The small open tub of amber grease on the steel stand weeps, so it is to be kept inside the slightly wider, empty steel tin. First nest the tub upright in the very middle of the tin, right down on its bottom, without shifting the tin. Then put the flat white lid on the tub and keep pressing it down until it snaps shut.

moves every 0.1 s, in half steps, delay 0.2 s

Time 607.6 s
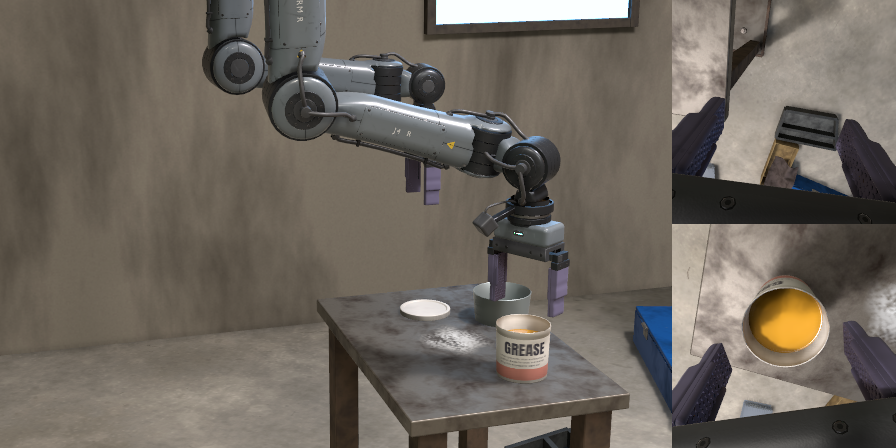C516 R575642650500600500428500569094e492562643 L544631774500600500472500596094e458563748

R498548501e506498508
R498540500
R499528496
R500514502
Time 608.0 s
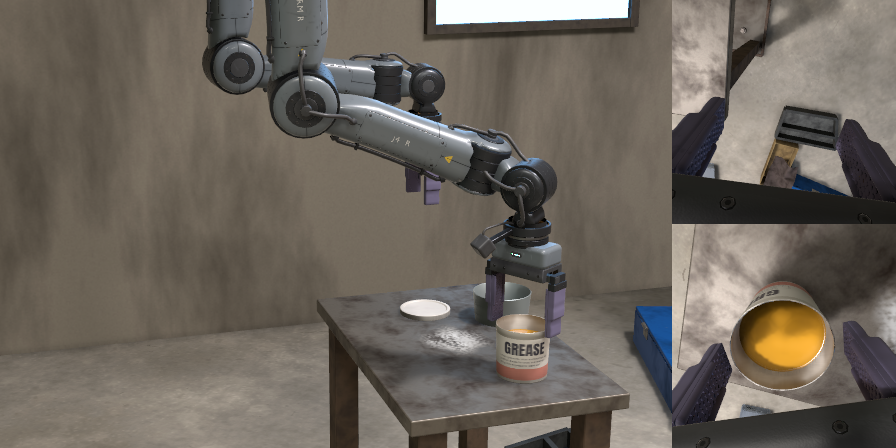C516 R574651651500600500428500569094e493561646 L544631774500600500472500596094e458563748

hold
R500500500
R500500498500500500476
hold
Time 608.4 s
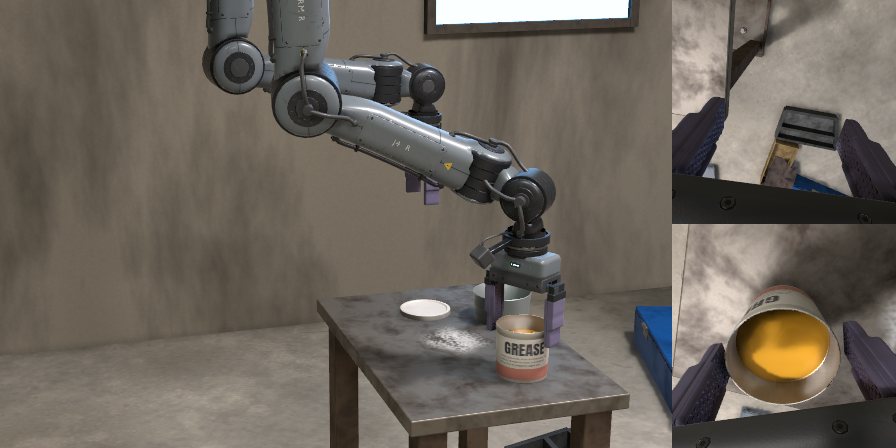C516 R574654651500600500428500569094e494561646 L544631774500600500472500596094e458563748

hold
hold
hold
hold
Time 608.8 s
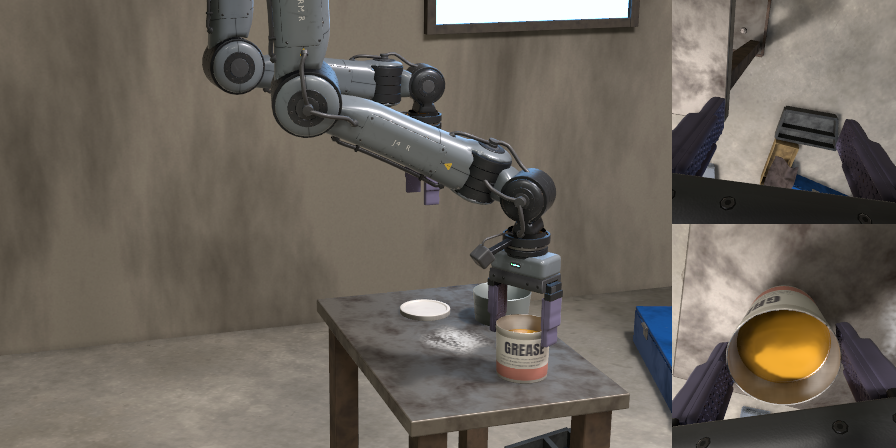C516 R574654650500600500428500569082e494561646 L544631774500600500472500596094e458563748

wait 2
Re497502489
Re493506469
Re493506457
Re493506455
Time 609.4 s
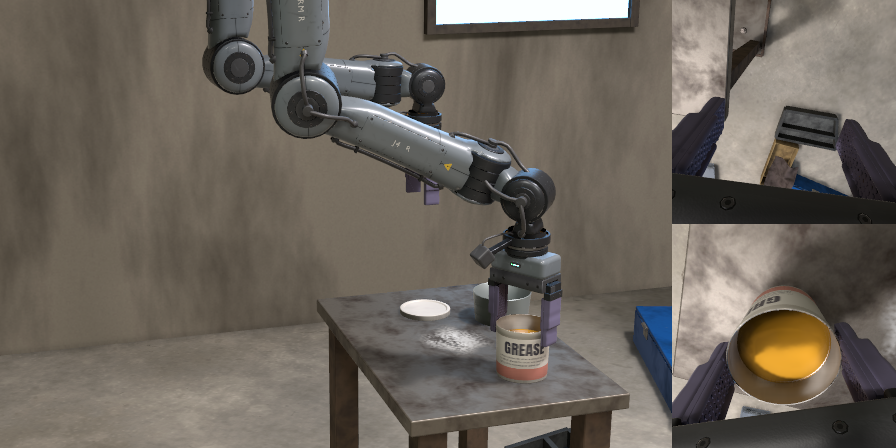C516 R574654651500600500428500569081e494561645 L544631774500600500472500596094e458563748

Re497504456
Re501502457
Re504502460
Re506502460
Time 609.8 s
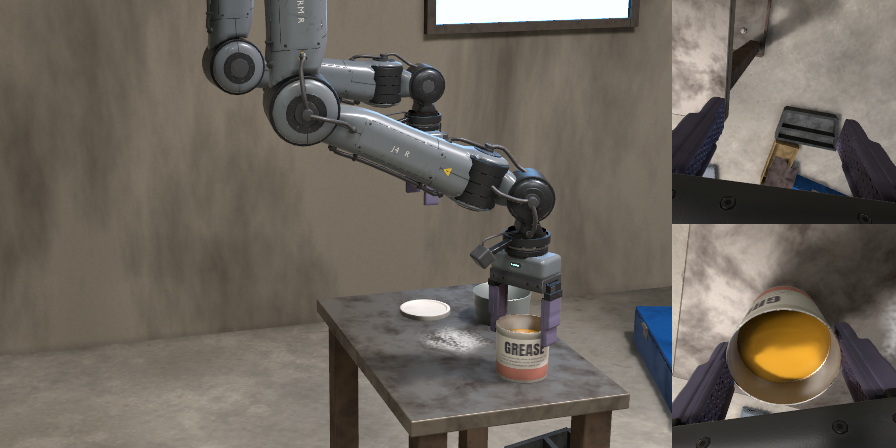C516 R574654651500600500428500569081e493563633 L544631774500600500472500596094e458563748

R500496500e507500465
R500484500e502498476
R503468505
R502452523
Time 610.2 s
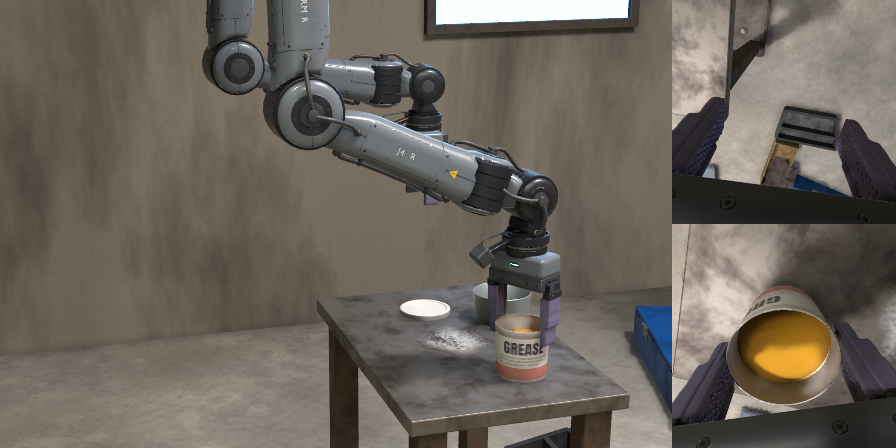C516 R574653650500600500428500569081e494563627 L544631774500600500472500596094e458563748

R501446546
R500456572
R501466591
R501470599
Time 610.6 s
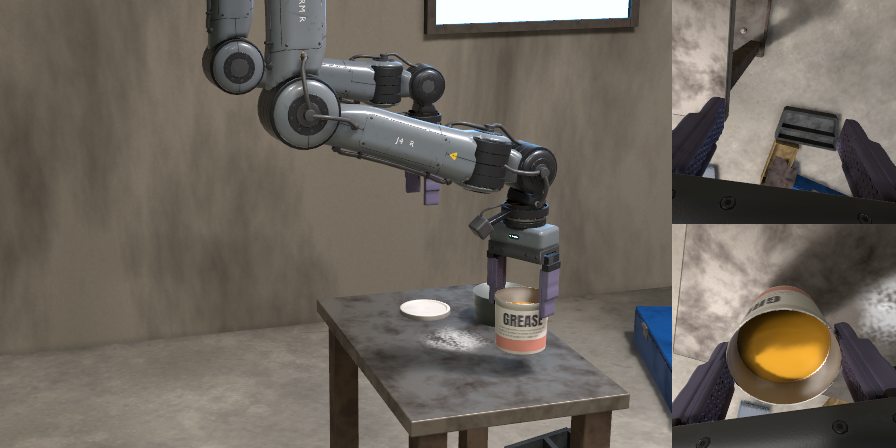C516 R574642660500600500428500569081e493563628 L544631774500600500472500596094e458563748

R503474600
R501478599
R501484599
R501492601
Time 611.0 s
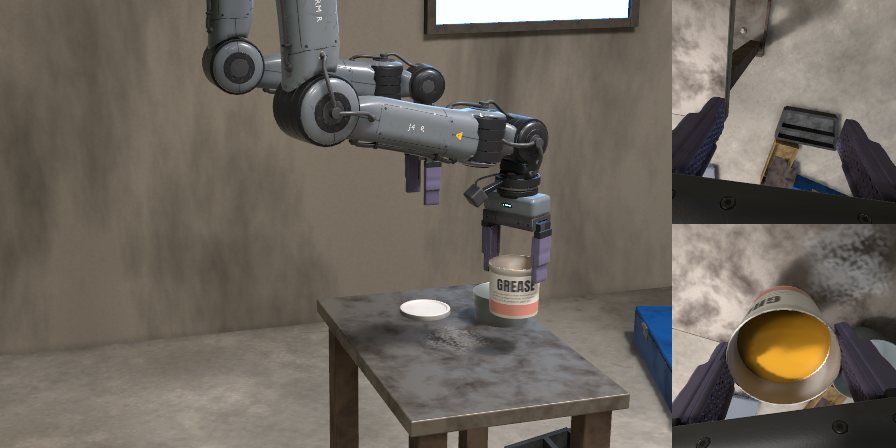C516 R574637679500600500428500569081e498563632 L544631774500600500472500596094e458563748

R501496599
R501502591
R501506577
R501510552
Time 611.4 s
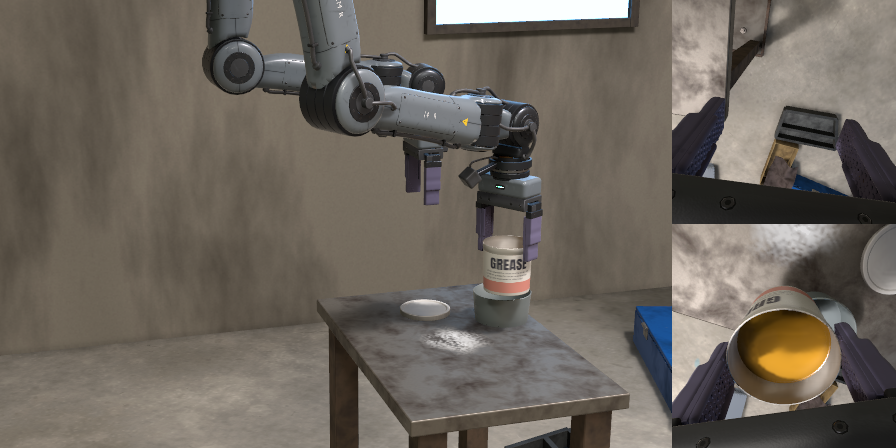C516 R575636704500600500428500569081e509560644 L544631774500600500472500596094e458563748

R501512529
hold
R500500502
R500500500
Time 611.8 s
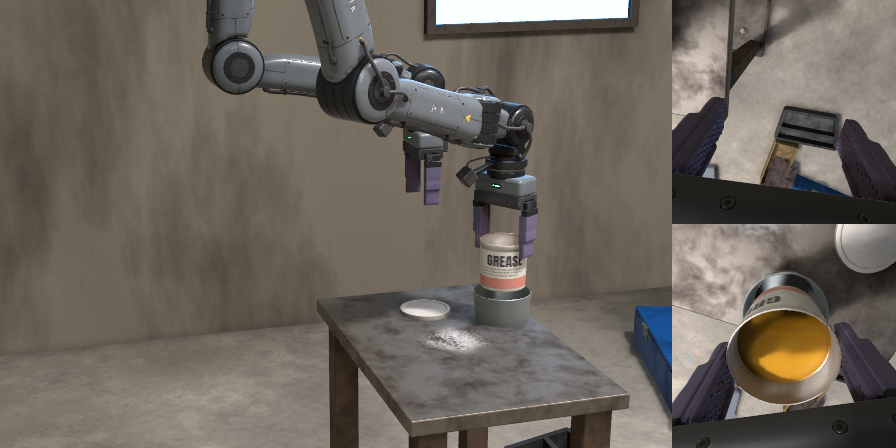C516 R575639711500600500428500569081e513559650 L544631774500600500472500596094e458563748

hold
R500502500
R498512500
R498524501
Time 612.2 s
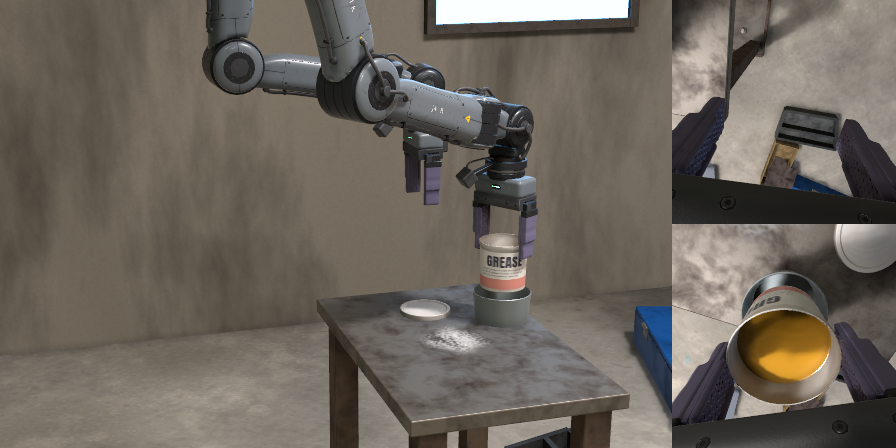C516 R575639711500600500428500569081e513559650 L544631774500600500472500596094e458563748

R500534502
R501540502
R502540500
R500536498
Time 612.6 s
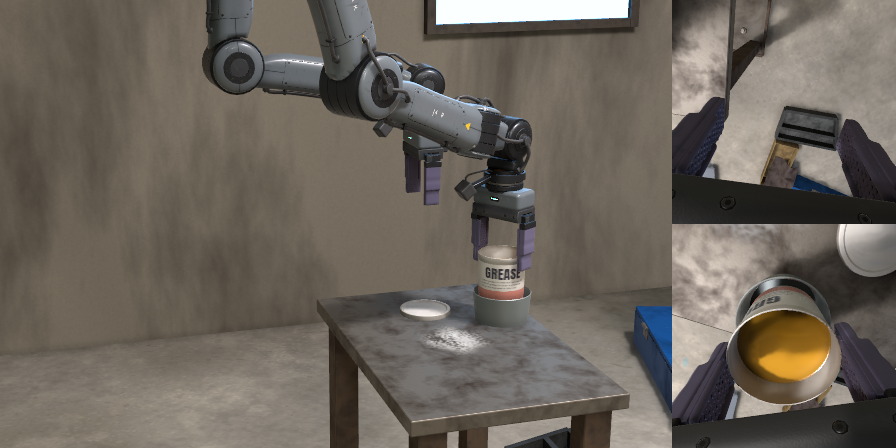C516 R574647712500600500428500569081e515557652 L544631774500600500472500596094e458563748

R500526500
R500514500
hold
hold
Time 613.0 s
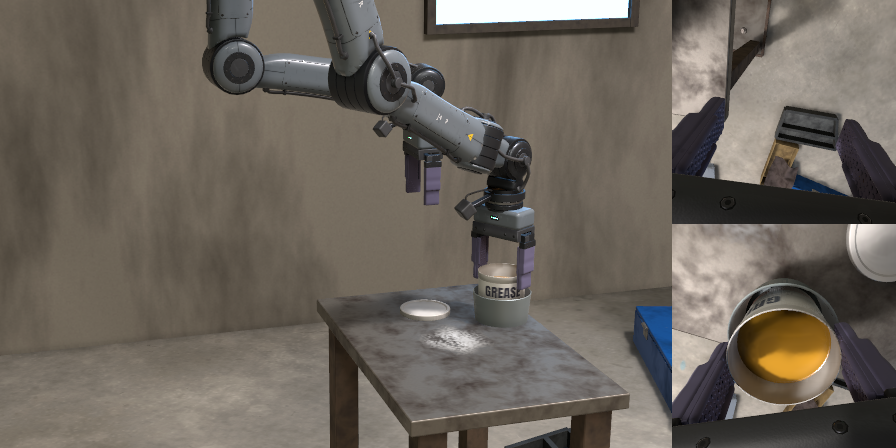C516 R574653712500600500428500569081e517556655 L544631774500600500472500596094e458563748

R500502500500500500513
hold
hold
hold
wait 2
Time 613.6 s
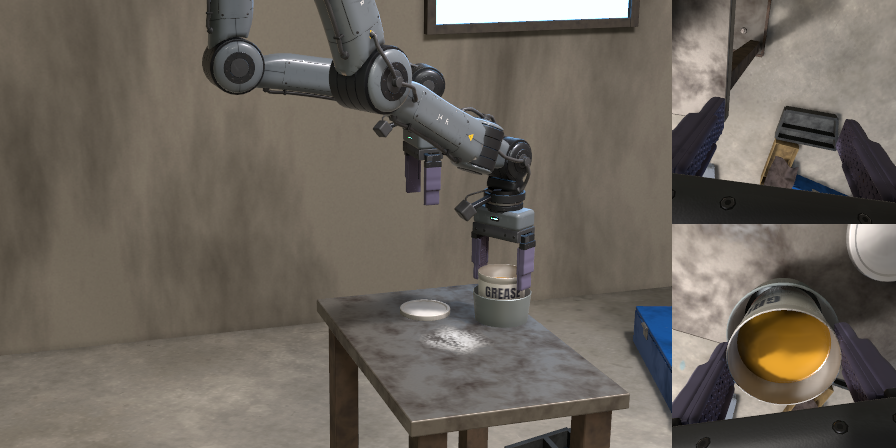C516 R574653712500600500428500569088e517556655 L544631774500600500472500596094e458563748

R500500500
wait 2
R500488500
R498472500
R489450501
R476438504
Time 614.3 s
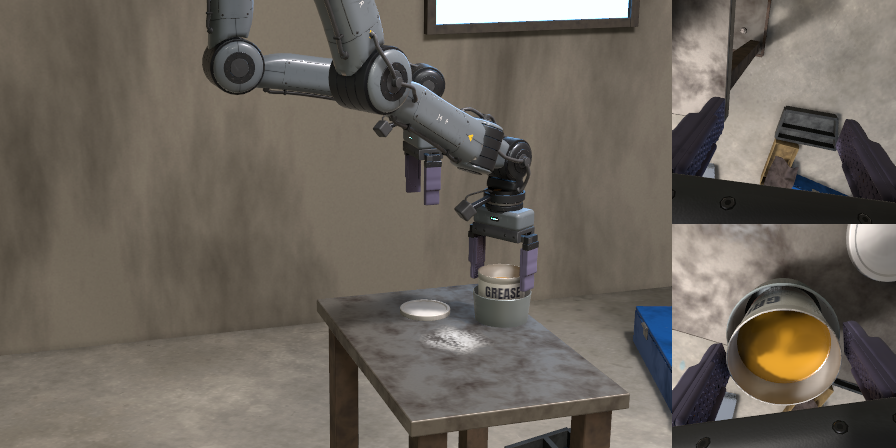C516 R574651712500600500428500569094e516557653 L544631774500600500472500596094e458563748

R447456513
R416480522
R400496526
R401508524
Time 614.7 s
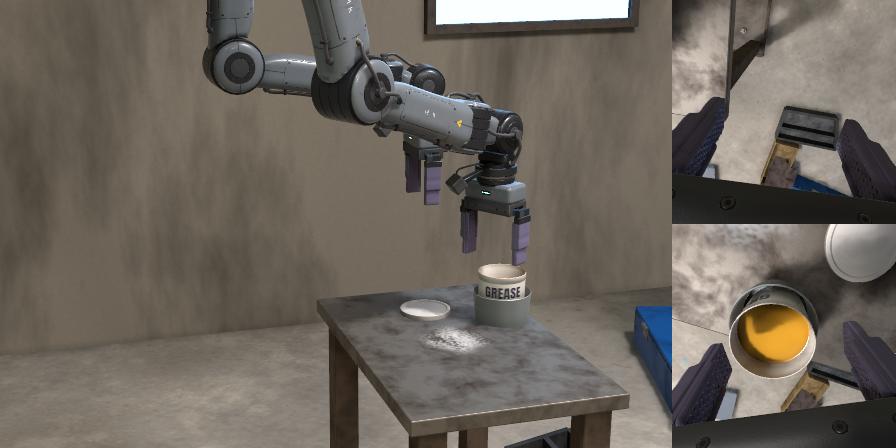C516 R569641713500600501428500569094e509559649 L544631774500600500472500596094e458563748

R416534522
R435558519
R462574513
R483576504
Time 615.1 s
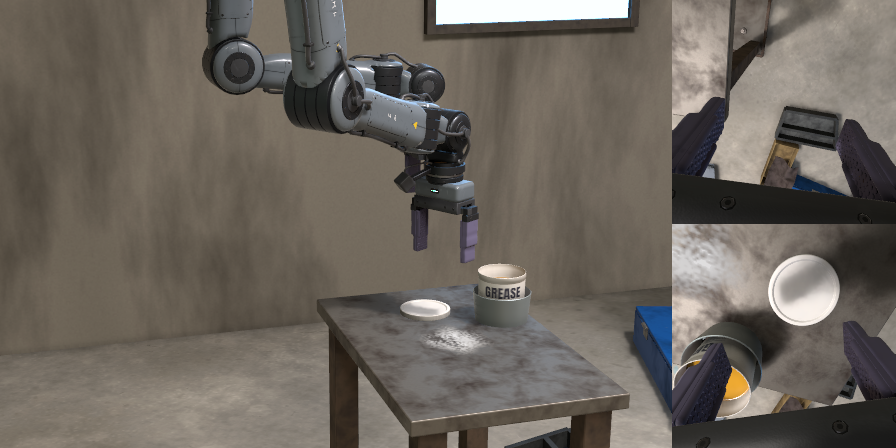C516 R546646719500600500428500569094e500561647 L544631774500600500472500596094e458563748

R496556501e519494521
R498536501e522496510
R498518500e514498503
hold
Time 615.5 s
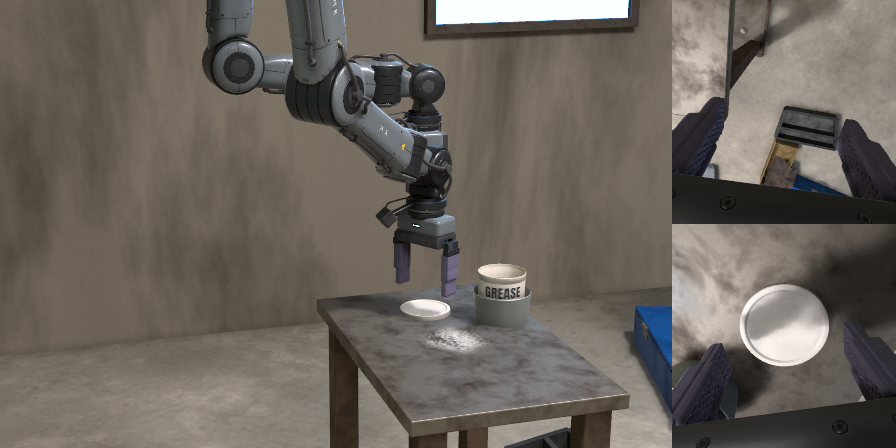C516 R542660720500600500428500569094e503560652 L544631774500600500472500596094e458563748

hold
hold
hold
Re512502495
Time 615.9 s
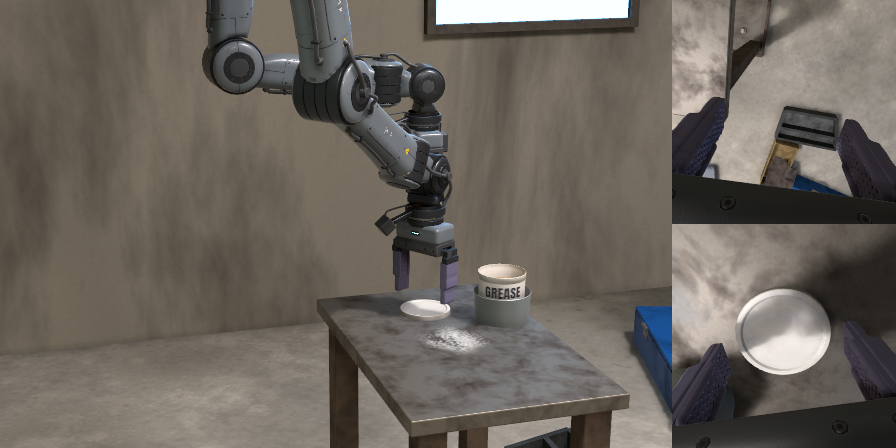C516 R542661720500600500428500569094e504559652 L544631774500600500472500596094e458563748

Re524502488
Re528500487
R502500500e527498490
Re529496493
